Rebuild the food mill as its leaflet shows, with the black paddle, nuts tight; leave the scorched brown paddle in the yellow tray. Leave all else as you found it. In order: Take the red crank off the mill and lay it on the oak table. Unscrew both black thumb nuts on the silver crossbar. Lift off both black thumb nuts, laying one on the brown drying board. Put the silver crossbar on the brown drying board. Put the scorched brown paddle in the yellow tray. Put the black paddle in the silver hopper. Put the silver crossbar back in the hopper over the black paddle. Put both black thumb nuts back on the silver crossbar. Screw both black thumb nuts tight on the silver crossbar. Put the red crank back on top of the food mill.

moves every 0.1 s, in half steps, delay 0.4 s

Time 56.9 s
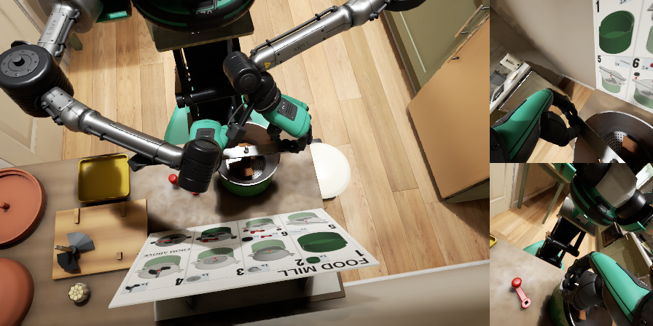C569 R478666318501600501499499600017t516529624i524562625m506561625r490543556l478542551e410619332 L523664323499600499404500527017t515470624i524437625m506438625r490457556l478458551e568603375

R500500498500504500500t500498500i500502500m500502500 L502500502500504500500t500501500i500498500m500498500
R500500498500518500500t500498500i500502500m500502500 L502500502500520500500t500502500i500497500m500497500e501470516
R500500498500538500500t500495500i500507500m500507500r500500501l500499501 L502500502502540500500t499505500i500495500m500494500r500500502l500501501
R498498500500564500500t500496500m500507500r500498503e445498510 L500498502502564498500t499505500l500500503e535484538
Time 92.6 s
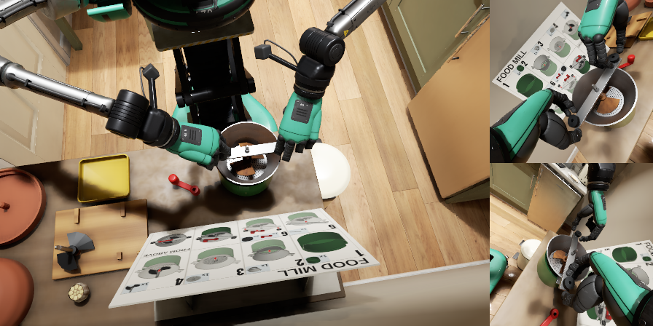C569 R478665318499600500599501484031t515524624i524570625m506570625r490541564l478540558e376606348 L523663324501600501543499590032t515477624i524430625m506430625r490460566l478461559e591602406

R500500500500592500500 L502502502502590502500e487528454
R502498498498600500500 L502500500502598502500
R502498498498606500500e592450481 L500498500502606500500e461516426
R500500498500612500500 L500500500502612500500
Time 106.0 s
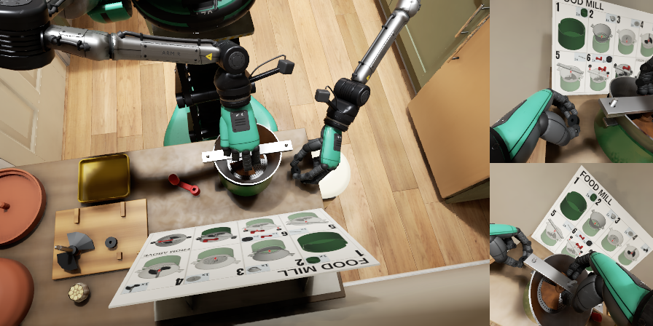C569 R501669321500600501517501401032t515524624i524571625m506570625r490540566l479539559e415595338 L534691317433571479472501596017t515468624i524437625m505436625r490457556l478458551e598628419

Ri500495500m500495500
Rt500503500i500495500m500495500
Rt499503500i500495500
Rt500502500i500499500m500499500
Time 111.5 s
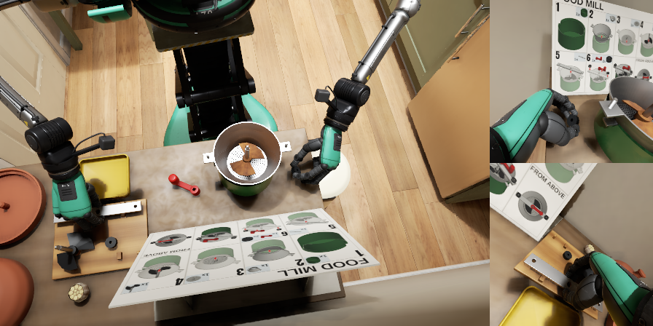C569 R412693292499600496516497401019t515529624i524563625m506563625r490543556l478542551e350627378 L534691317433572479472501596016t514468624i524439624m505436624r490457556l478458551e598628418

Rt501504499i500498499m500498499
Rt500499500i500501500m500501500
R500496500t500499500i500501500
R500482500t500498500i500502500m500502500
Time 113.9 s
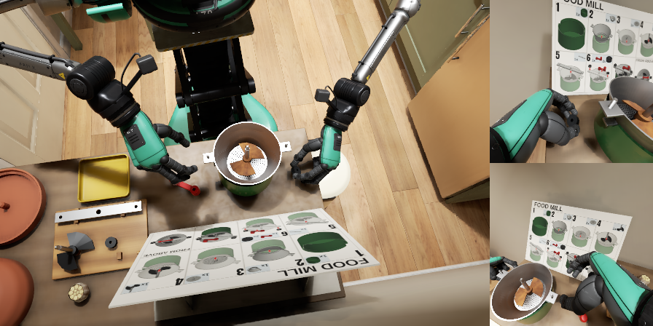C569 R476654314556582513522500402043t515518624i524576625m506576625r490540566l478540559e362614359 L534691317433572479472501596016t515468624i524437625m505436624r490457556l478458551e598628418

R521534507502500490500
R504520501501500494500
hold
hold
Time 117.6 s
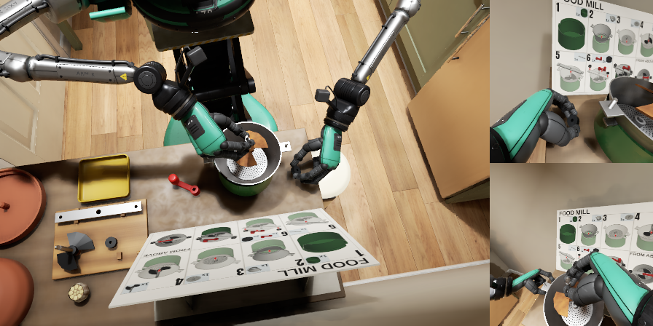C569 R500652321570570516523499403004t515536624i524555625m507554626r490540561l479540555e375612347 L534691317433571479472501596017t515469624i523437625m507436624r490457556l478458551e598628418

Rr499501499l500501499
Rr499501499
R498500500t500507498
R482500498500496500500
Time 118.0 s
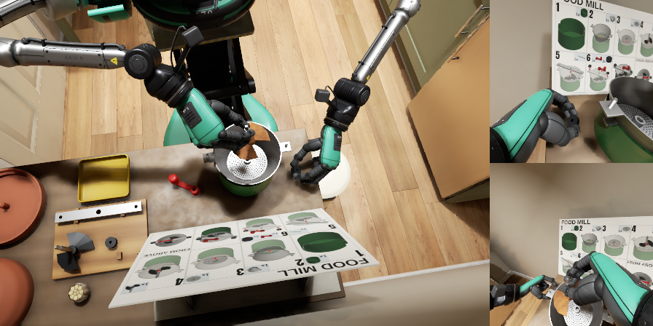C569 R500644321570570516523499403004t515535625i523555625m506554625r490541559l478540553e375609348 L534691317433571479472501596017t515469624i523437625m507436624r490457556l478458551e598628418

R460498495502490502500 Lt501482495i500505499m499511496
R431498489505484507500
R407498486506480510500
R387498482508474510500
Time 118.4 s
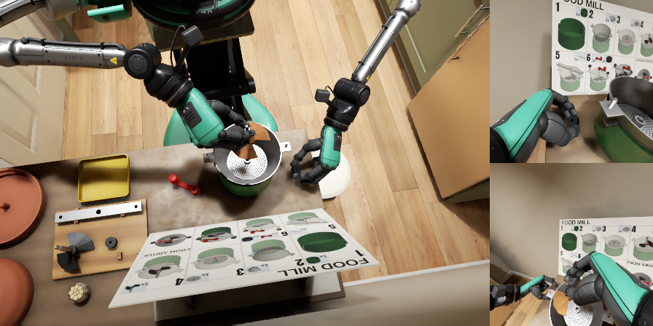C569 R500644321570570516523499403004t516536624i523555625m506554625r490542558l478541553e374609348 L534691317433571479472501596017t515469624i523437625m507436624r490457556l478458551e598628419

R377496482508472512500
R375496483510470512500
R375498483510468512500
R375498483510468512500
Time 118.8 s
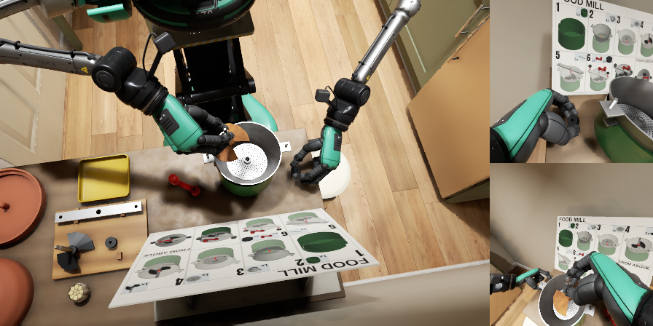C569 R484644319564573526535503406004t516536624i523555625m506554625r490542558l478541553e362614359 L534691317433571479472501596017t515468624i524437625m506435624r490457556l478458551e598628418

R375498483510468512500
R375498483510468512500
R375502483509470514500e497498503
R381520484509470514500e500496498
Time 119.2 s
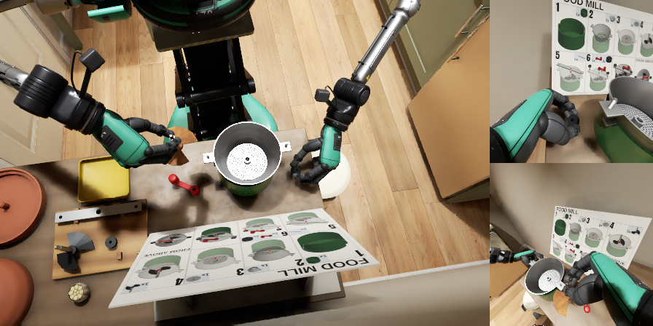C569 R457644316550575543553512416004t516536624i523555625m506554625r490542558l478541553e354620369 L534691317433571479472501596017t515468624i524437625m506435624r490457556l478458551e598628419

R391542485508472512500e502500492
R421580489508478510500e503508488 Lt502483494i499506498m499512495
R451606491504484509500e504512493
R475612495503488507500
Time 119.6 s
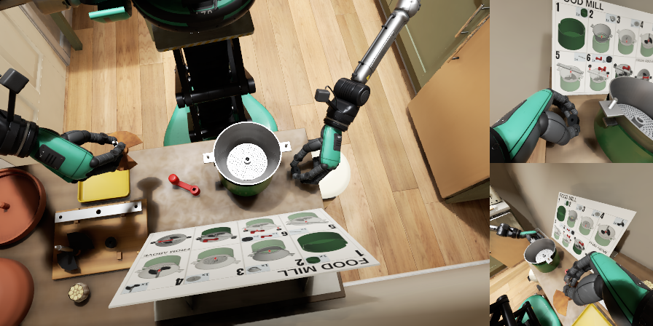C569 R431644312534576556568522430004t516536624i523555625m506554625r490542558l478541553e353621371 L534691317433571479472501596017t515468624i524437625m506435624r490457556l478458551e598627418

R484600499501494504500
R492576500502496502500
R496548501
R498524500
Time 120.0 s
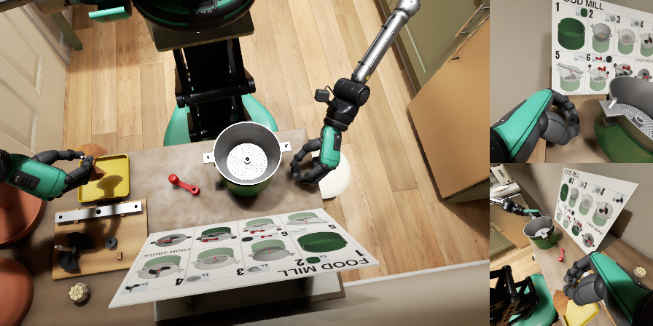C569 R415662310521575563576528441004t516536624i523555625m506554625r490542558l478541553e354623370 L534691317433572480472501596016t516468624i524437625m506436624r490457556l478458551e598628418

hold
R500500500500500502500
hold
hold
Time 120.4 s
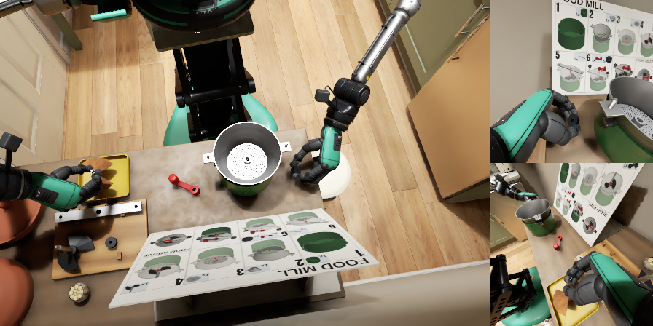C569 R414676310518574564577530444004t516536624i523555625m506554625r490542558l478541553e354625369 L534691317433572479472501596016t516468624i524437625m506436624r490457556l478458551e598628418

R500510502498500502500
R499522504495498503500
R497528503 Lt500484494
R500524502
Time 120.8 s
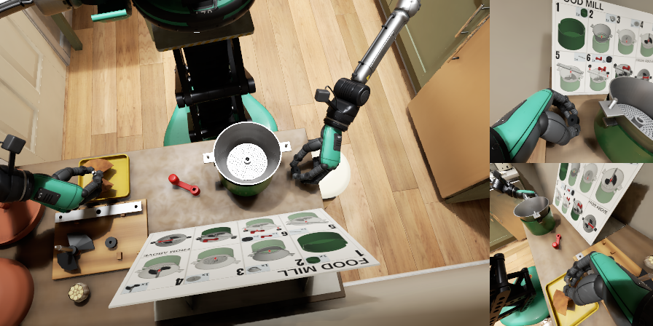C569 R414676310518574564577530444004t516536624i523555625m506554625r490542558l478541553e354625368 L534691317433571479472501596016t516468624i524437625m506436624r490457556l478458551e598628418

R500516500
hold
Rt499507498m499495498
hold
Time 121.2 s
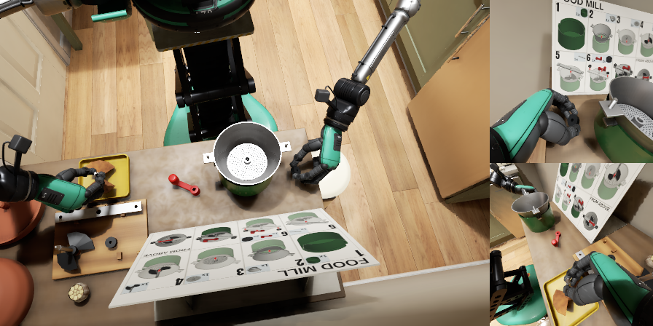C569 R413681310516576563577530444004t516536624i523555625m506554625r490542558l478541553e354626369 L534691317433572479472501596016t516468624i524437625m506436624r490457556l478458551e598628418

Rt499505499i500498500m500497499
Rt500502500i500499500m500499500
Rt500499500i500501500m501501500
Rm500502500
R500498500t500498500i500502500m500503500
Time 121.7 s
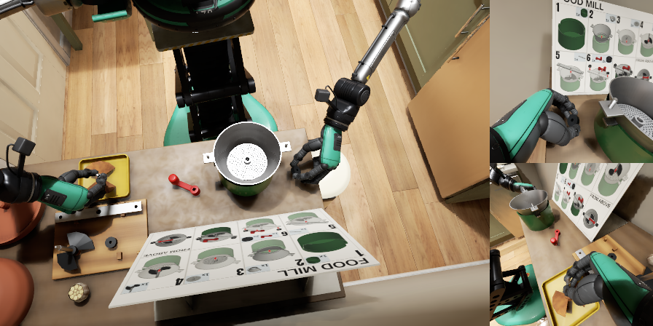C569 R414682310516576563577530444005t516534625i524556626m506554625r490542558l478541553e354626369 L534691317433571479472501596016t516468624i524437625m506436624r490457556l478458551e598628418

R505484497t500498500i500503500m500503500
R510464494t500495500i500506500m500508500r500500501l500500501
R511444486498506498500t500490500i500511500m500513500r500500502
R507436479497512495500t499486500i500515500m500517500l501497503
R486444460492530488500t499488500i500514500m500514500r501497504l501498504 Lt499483494i498506498
R462460439490546481500r500498504l500499503
R442480418488552479500r500498504l500500502
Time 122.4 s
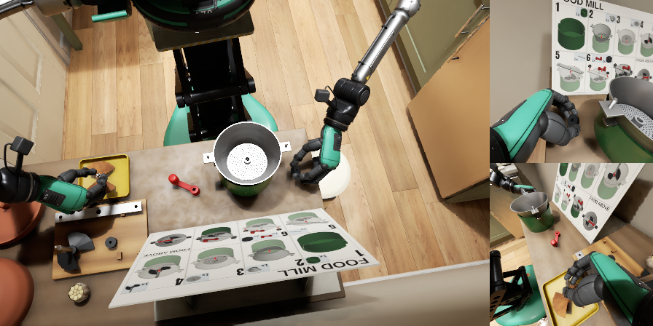C569 R415677309517576563577530443014t516531625i524560625m506560625r490542558l478541553e354625368 L534691317433572479472501596016t516468624i524437625m506436624r490457556l478458551e598628418

R435494404488550479500r500500502l500500502
R433500395488552479500r500500502
R434504398488550479500l501500502
R441514412489546483500r500501502e505500485
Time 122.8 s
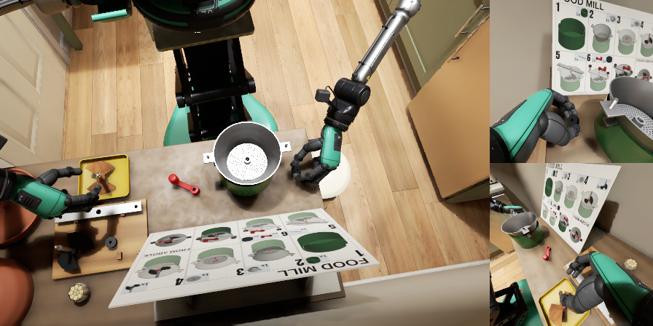C569 R411667299538577551563519425043t515518625i524576625m506576625r490540563l478539557e353625372 L534691317433571479472501596016t515468624i523437625m505436624r490457556l478458551e598628418

R454524429491540486500
R470530457492528490500
R488534481495516495500
R497522495
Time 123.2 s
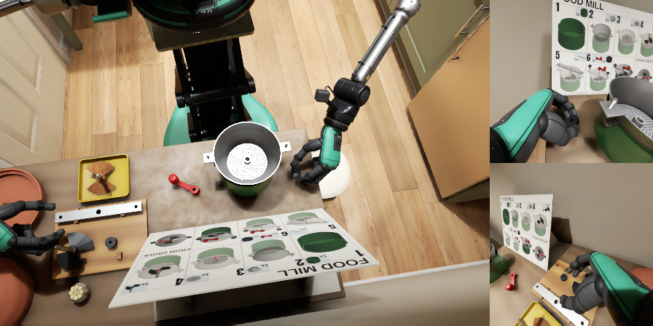C569 R399667277564572527534505406044t515517625i524576625m506576625r490540565l479539559e354626369 L534691317433572479472501596016t515468624i523437625m505436624r490457556l478458551e598628418

R500508500
R500502500500502500500
hold
hold
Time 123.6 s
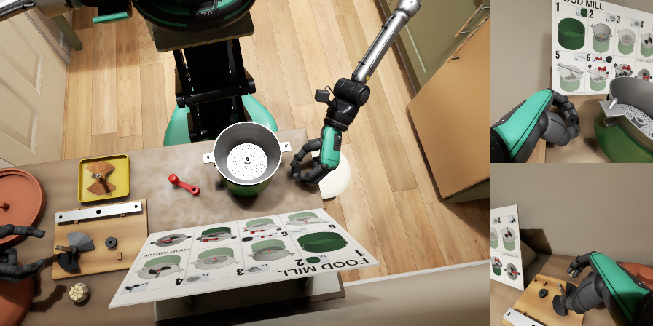C569 R394673268572569513518500402044t515517625i524576625m506576625r490541566l479539560e354627368 L534691317433572479472501596016t515468624i523437625m505436624r490457556l478458551e598628419

R509506504t500504500i500497500m500497500
R517514508500500498500t500506500i500495500m500495500
R523520507i500495500m500495500
R523522505t500506500i500495500m500495500
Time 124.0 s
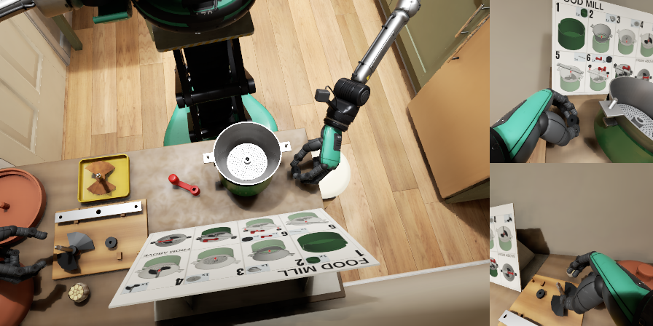C569 R394674268572569512516500401044t515517625i524576625m506576625r490541566l479539560e354627368 L534691317433571479472501596016t515468624i523437625m505436624r490457556l478458551e598628419

R522520505t500505500i500495500m500495500
R518516504t500502499i500499500m500499500
R512508503t501507498i500496499m500497499r500500498l500500499
R504504501t500502500i500499500m500499500r500499500l500499500
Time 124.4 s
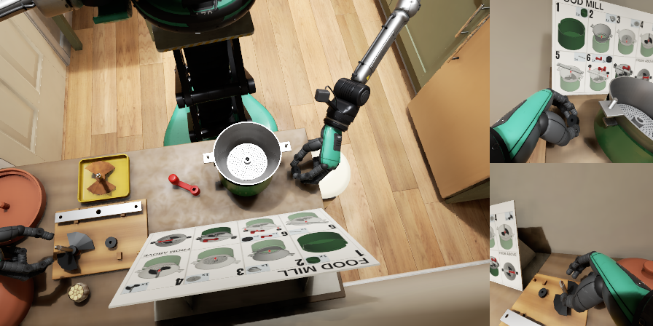C569 R398677269572568512517500401034t515522625i524571625m506572625r490541566l479539560e354628369 L534691317433571479472501596016t515468624i523437625m505436624r490457556l478458551e598628419

Rt500505499i500497499m500497499r500500499l500500499
Rt500505499i500498499m500497499r500500497l500500497
Rt500501500i500498500m500498500r500500501l500501500
R500498500498498500500t500501501i500498501m500497501r500500501l500500501
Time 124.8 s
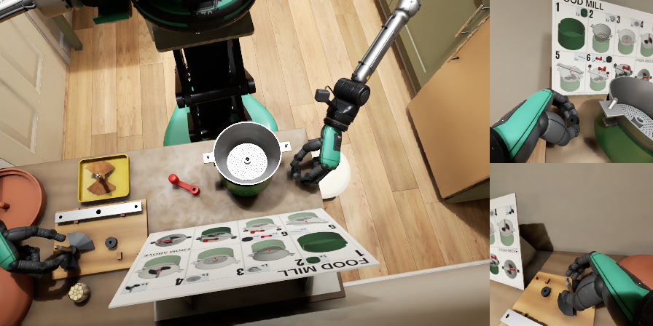C569 R401680270572568512516500401024t515528624i524567625m506568625r490540565l479539559e354628369 L534691317433571480472501596016t515468624i523437625m505436624r490457556l478458551e598628419

Rm500497501
R500500500500500500500t500502500i500496500m500496500
Rt500504500i500495500m500495500
Rt500504500i500495500m500495500
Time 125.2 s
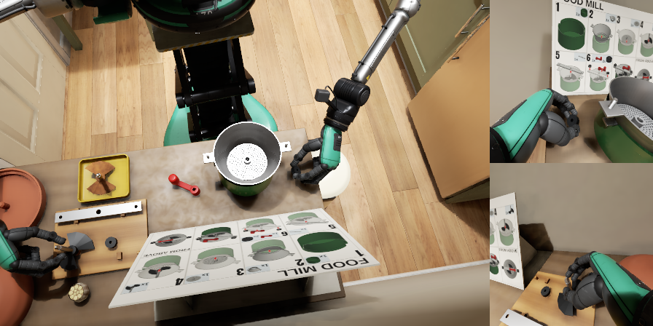C569 R401680270572568512517500401018t515532623i524565625m506565624r490540565l478539558e354628369 L534691317433571479472501596016t515468624i523437625m505436624r490457556l478458551e598628419

Ri500495500m500495500
Rt500504500i500495500m500495500
Rt500504500i500495500m500495500
Rt499500500i500495500m500500499
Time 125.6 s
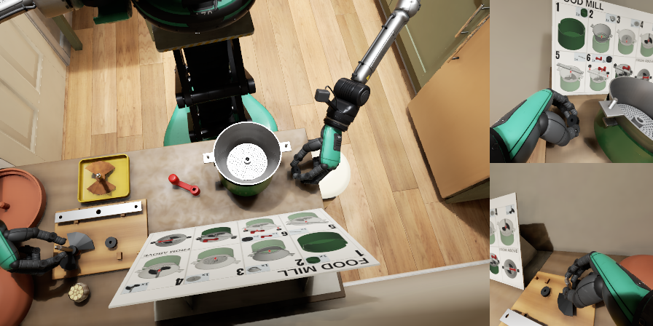C569 R401680270572568512517499401011t515534624i524561625m506560625r490540566l478539559e354628369 L534691317433571479472501596016t515468624i523437625m505436624r490457556l478458551e598628419

R500496500t500504499i499498499m500498499
R500486502t501509497i499497498m500497498r500500498l501500498
R500472502i499499499r500500497
R500460500t501509497i499497499m500496499l501501497
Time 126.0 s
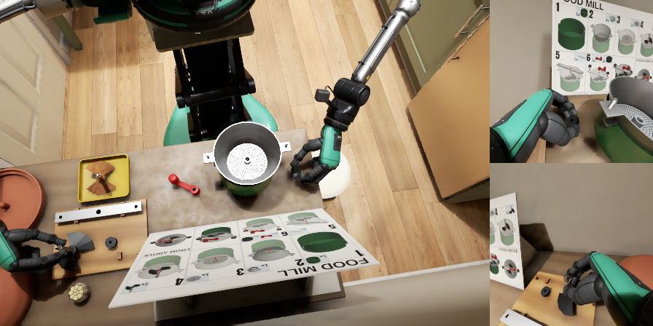C569 R401680270572568512517499401005t515535625i524556626m506556626r490540566l478539559e354628369 L534691317433571479472501596016t515468624i523437625m505436624r490457556l478458551e598628419

R500456500i499496499r500500497
R500460500r500500497l500500498
R500468502m499495498l500500498
R500482500r500500497l500500498
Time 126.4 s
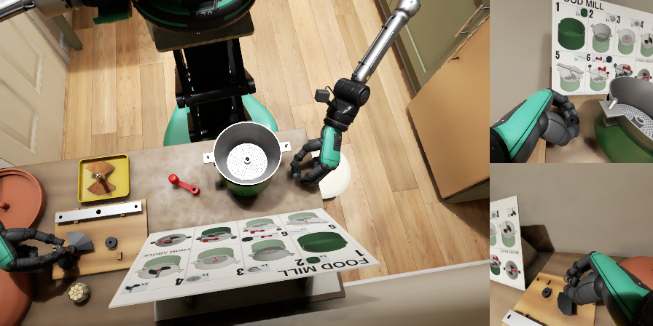C569 R400676270572568512517500401004t515537624i524556625m507556625r490540564l479539557e354627370 L534691317433572480472501596016t515468624i523437625m505436624r490457556l478458551e598628419

hold
Rm500496498r500501498l500501498
hold
R502496502
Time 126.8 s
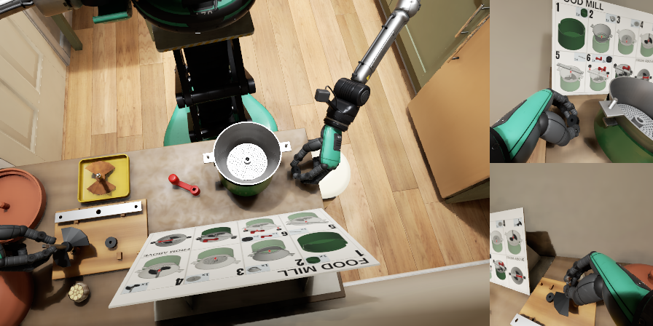C569 R400669270572568512517499401004t515537624i524556626m506555626r490540561l479540555e353627371 L534691317433571479472501596016t515468624i523437625m505436624r490457556l478458551e598628419

R507482506r499501499l500501499
R513462507
R522434511498498502500
R533414517
R555410528498498502500
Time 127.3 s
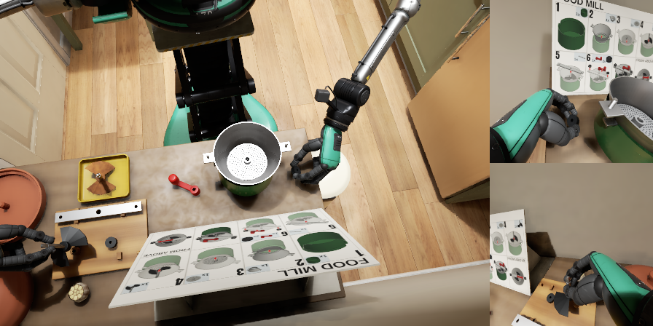C569 R401668270572568512517500401003t515537624i524555626m506555625r490541558l478541553e353626371 L534691317433572480472501596016t515468624i523437625m505436624r490457556l478458551e598628419

R575420541497498503500
R596448549495498503500
R607476556
R612494559498498502500
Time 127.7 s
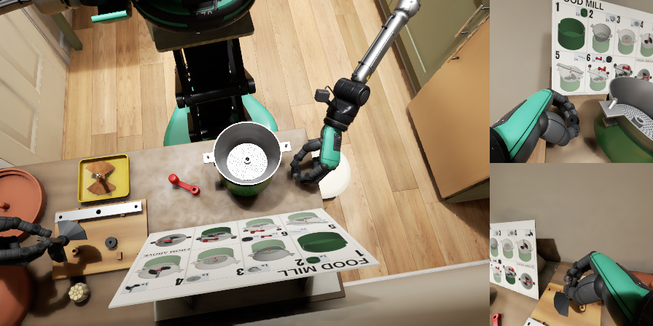C569 R406654272572569512518498402003t515537624i524555626m506555625r490541558l478541552e351625374 L534691317433571480472501596016t515468624i523437625m505436624r490457556l478458551e598628419

R614496559498496502500
R614498559498496502500
R614498559498498502500e507486479
R614498559497498503500e513480470
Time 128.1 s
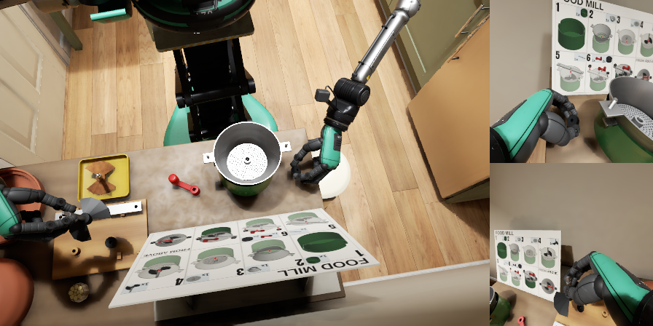C569 R426645283570571511518496402003t515537624i524555626m507555625r490541558l478541552e350625377 L534691317433571480472501596016t515468624i523437625m505436624r490457556l478458551e598628419

R614498559e521474460 Le500496500
R612502559498498502500e529478449
R612498557498498502500e537474443
R612500557498498502500e549468435
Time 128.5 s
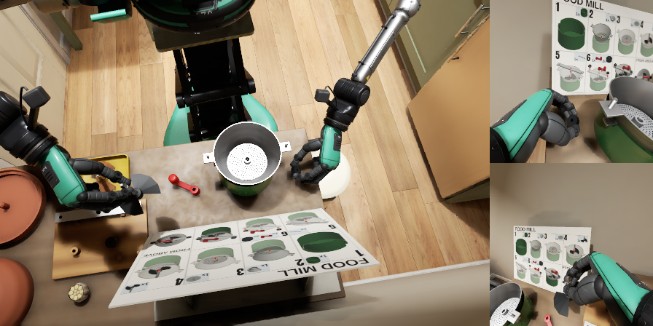C569 R450645296568572510520494402003t515537624i524555626m507555625r490541558l478541552e352622373 L534691317433571479472501596016t515468624i523437625m505436624r490457556l478458551e598627418

R612500557498500502500e560464429
R609516556497500503500e569472425
R599536552497498503500e575484428
R570560536
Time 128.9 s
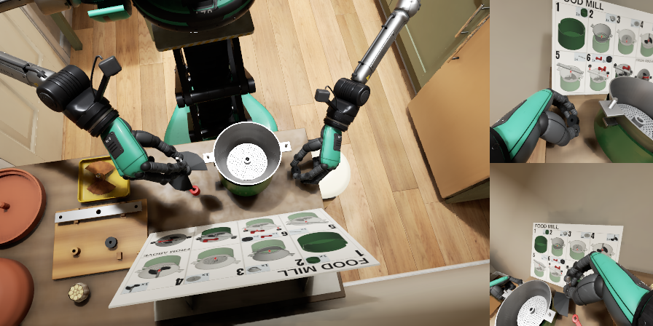C569 R474645308567574510522493403003t515537624i524555626m507555625r490541558l478541552e360616361 L534691317433572480472501596016t515468624i523437625m505436624r490457556l478458551e598628418

R540578521498500500500t500507498m499495498r500501500
R518568510
R507546506
R502520502
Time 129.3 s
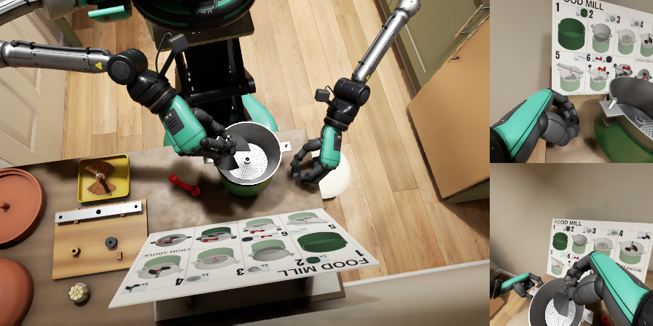C569 R495650320565576509524491403003t515537624i524555626m507555625r490541558l478541552e374613347 L534691317433571480472501596016t515468624i523437625m505436624r490457556l478458551e598628419

R500506502
hold
hold
R500502500500498502500
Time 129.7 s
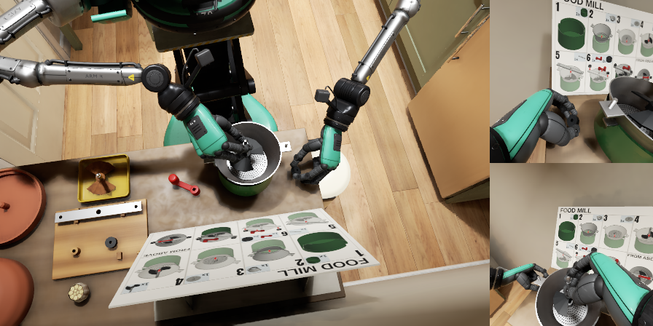C569 R499663322565575509523491403003t515536624i523555625m506554625r490542558l478541552e377619344 L534691317433572480472501596016t515468624i523437625m505436624r490457556l478458551e598628419

R502502498498494502500
R504504499498494502500
R504504501498494502500
R502504500498494502500
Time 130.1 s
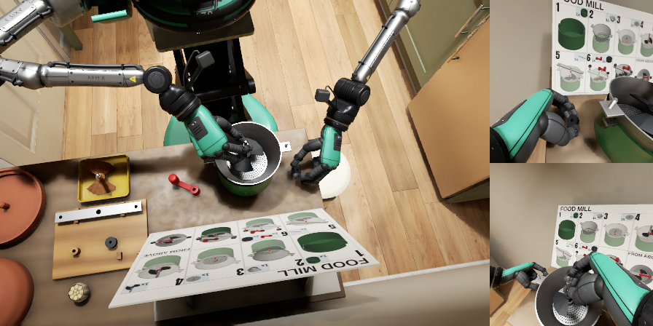C569 R499663322565575509523491403003t515536624i523555625m506554625r490542558l478541552e377619344 L534691317433571479472501596016t515468624i523437625m505436624r490457556l478458551e598628419

R502504500e500492500
R502508500500498500500
R500510500
hold
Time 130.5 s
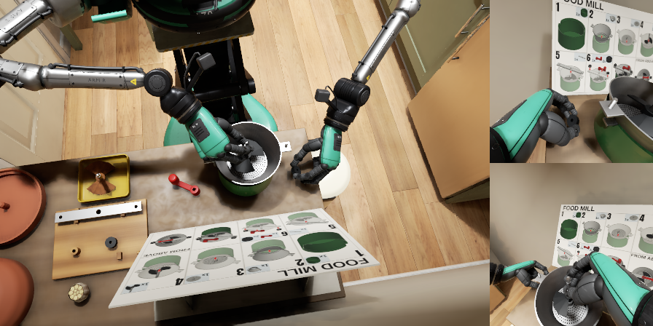C569 R500664322564576510528490405003t515536624i523555625m506554625r490542558l478541552e377619344 L534691317433571479472501596016t515468624i523437625m505436624r490457556l478458551e598628419

hold
hold
hold
Rt499507498i500497499m500496498
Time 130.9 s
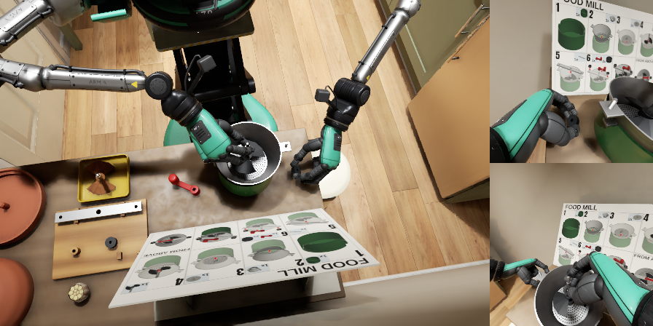C569 R500666322563577511529489405003t515536624i523555625m506554625r490542558l478541552e378619344 L534691317433571479472501596016t515468624i523437625m505436624r490457556l478458551e598628418

R500502500
R500506500498500502500
R500510500
R502510502498500502500
R500508500
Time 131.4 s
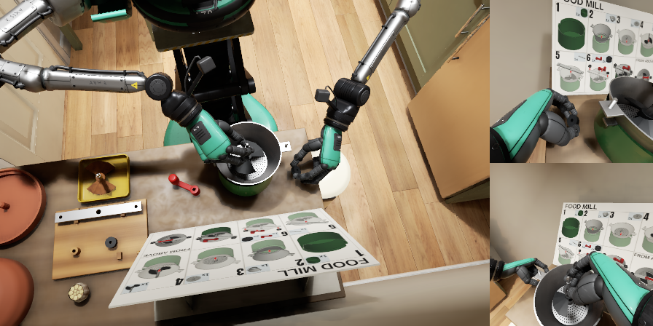C569 R500666322563577511529489405003t515536624i524555625m506554625r490542558l478541552e378619344 L534691317433571479472501596016t515468624i523437625m505436624r490457556l478458551e598628418

hold
hold
hold
R500500500500498500500t500504499i499499499m500498499
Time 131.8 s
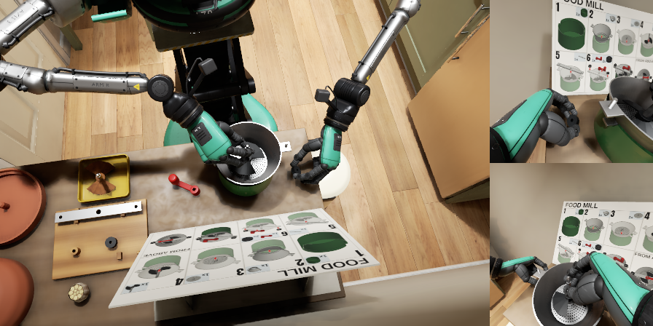C569 R500668322563577510530488405003t515536624i524555625m506554625r490542558l478541552e378620343 L534691317433571479472501596016t515468624i523437625m505436624r490457556l478458551e598628418

Rt501500500i500500501m500499500
R500500502500500500500t500499500i500501500m500501500
R498496502t500498500i500501500m500502500
R492484500t499498500i500502499m500503500
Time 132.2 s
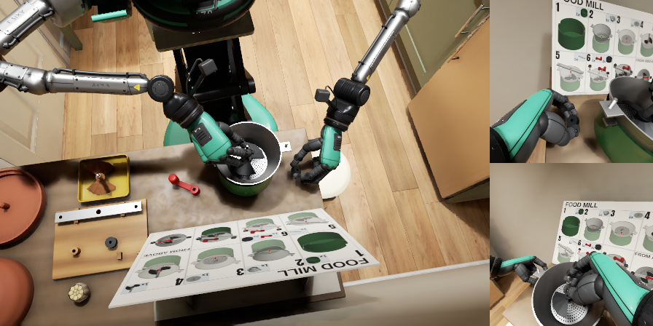C569 R500668321563577510530488405003t515536624i524555625m506554625r490542558l478541552e378620343 L534691317433571479472501596016t515468624i523437625m505436624r490457556l478458551e598628418

R482464498t499497500i500503500m500503500 Lt500484495
R472434496t500492500i500509500m500509500r500499502l500499502
R462416494t500488500i500514500m500514500r500498504l501497503
R440428485500502508500t500485500i500517500m500517500r500497504l501498504e453462547 Le500500500
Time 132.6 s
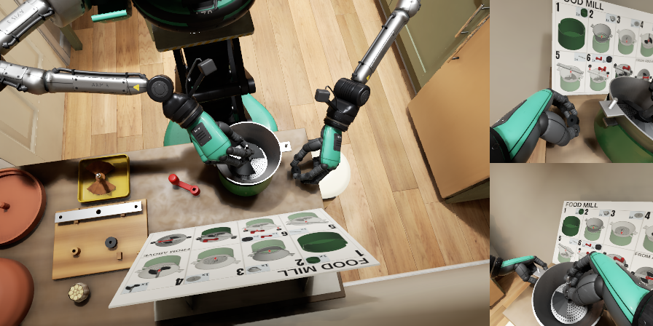C569 R499667321563577510530488405008t515534625i524557626m506556625r490542558l478541552e377620344 L534691317433571480472501596016t515468624i523437625m505436624r490457556l478458551e598628418

R414456473500504518500t500490500r500498504l501498503e447478556
R393484465499506524500r500500502l500500502e444498561
R384504461498508528500r500500502l500500502e446512560
R380512460498508528500r500500502
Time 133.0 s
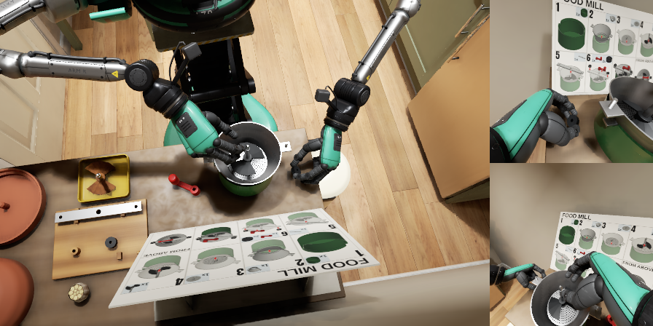C569 R491653320561579509529489405032t515523625i524570626m506570625r490540561l479539555e369613351 L534691317433571479472501596017t514468624i523437625m505436624r490457556l478458551e598628418

R380514460500506531500r500500502l500500502
R380516460500506531500
R382516458500508531500r500501501l500500502
R382516458500508531500
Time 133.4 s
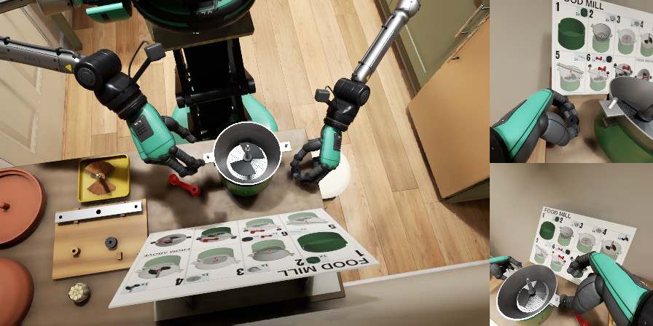C569 R467652311546588505526492404044t515517625i524577626m506576625r490539564l479539558e358615364 L534691317433571479472501596017t514468624i523437625m505436624r490457556l478458551e598628419

R380516458498508530500
R382522458498508530500
R388534461500508531500
R409562468498506526500
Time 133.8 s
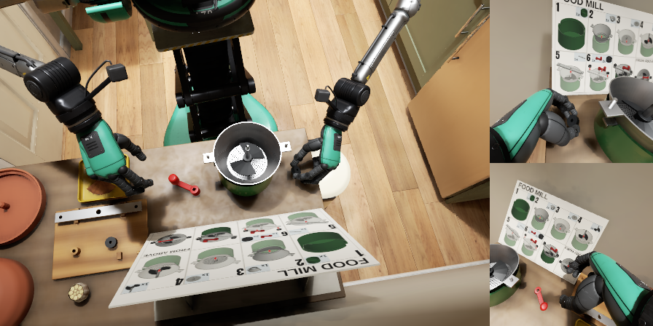C569 R442656303527596503523497403044t515517625i524577626m506576625r490540566l478539560e352620373 L534691317433571479472501596017t514468624i523437625m505436624r490457556l478458551e598628418

R434590475498504520500
R460604485499504514500
R479600493500502510500
R490576498499502506500
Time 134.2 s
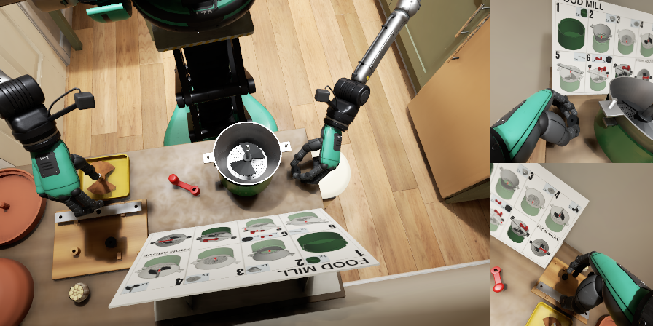C569 R419663295508600501519499402044t515517625i524577626m506576625r490540566l478539560e350624378 L534691317433571479472501596017t514468624i523437625m505436624r490457556l478458551e598628418

R496550499
R500524500
hold
hold
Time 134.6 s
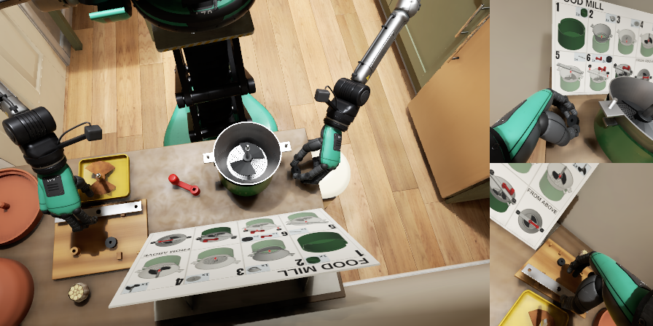C569 R412683292500600501517501401044t515517625i524577626m506576625r490540566l478539560e349626379 L534691317433572480472501596017t514468624i523437625m505436624r490457556l478458551e598628418

hold
R500512500t500504500i500497500m500497500
R498526500t500503500i500498500m500499500
R498532500t500507499i499496499m500497499r500500498l501501498
R500528502t500501500i500499500m501500500r500500501l501500500
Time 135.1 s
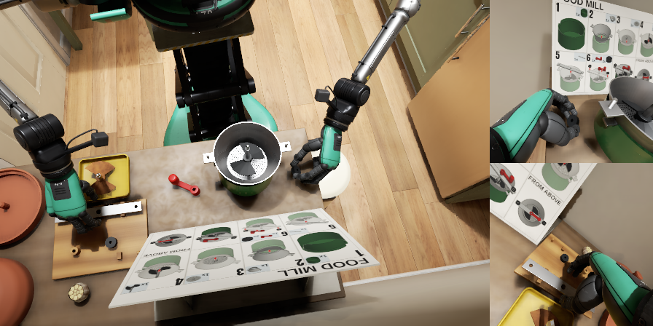C569 R412686292500600500517500401044t515517625i524577626m506576625r490540566l478539560e350627378 L534691317433571479472501596017t514468624i523437625m505436624r490457556l478458551e598628418

R500516502t500504499i500497499m500498499r500500499l501500499
Rt499500500i500499500m500499500r500500501l500500501
R500500500t500502500
Rt500506499i500498500m500498500r500500498l500500498
